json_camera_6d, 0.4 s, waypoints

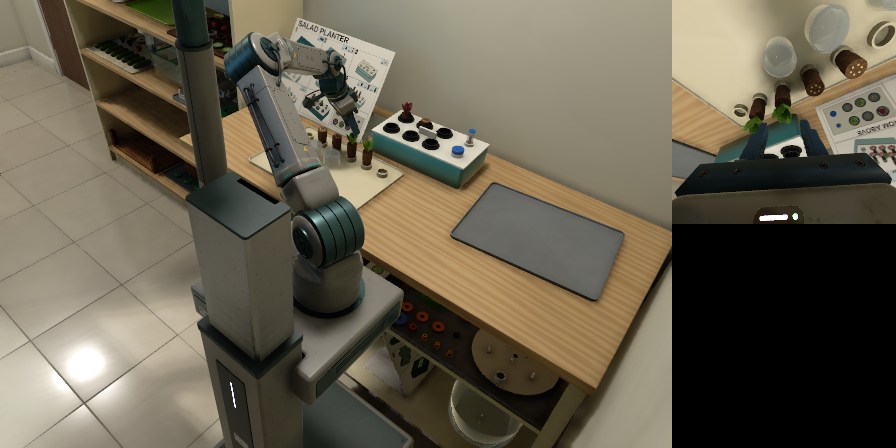R 47 -289 1529, 34 59 73, -40 -61 68, 46. Base. Camera 906, 4 -75 -66
{"arm": {"position": [0.047, -0.289, 1.529], "rotation": [-0.852, 0.523, -0.028, -0.398, -0.611, 0.684], "gripper": 0.046}, "base": [0.000, 0.000, 0.000]}

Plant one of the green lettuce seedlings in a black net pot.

{"arm": {"position": [0.044, -0.246, 1.567], "rotation": [-0.855, 0.517, -0.033, -0.397, -0.613, 0.683], "gripper": 0.046}, "base": [0.000, 0.000, 0.000]}
